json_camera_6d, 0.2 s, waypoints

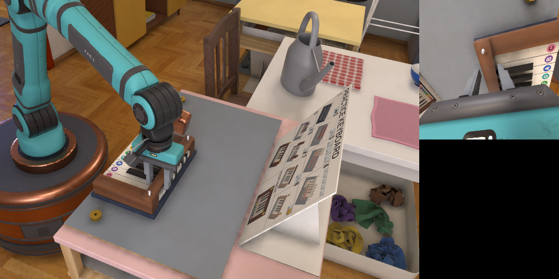R -126 101 883, -8 76 64, -93 -28 22, 38. Camera 731, 8 -76 -64
{"arm": {"position": [-0.126, 0.101, 0.883], "rotation": [-0.354, 0.580, -0.733, -0.932, -0.285, 0.225], "gripper": 0.038}}

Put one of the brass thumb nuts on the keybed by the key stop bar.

{"arm": {"position": [-0.126, 0.093, 0.876], "rotation": [-0.355, 0.580, -0.733, -0.932, -0.285, 0.225], "gripper": 0.038}}
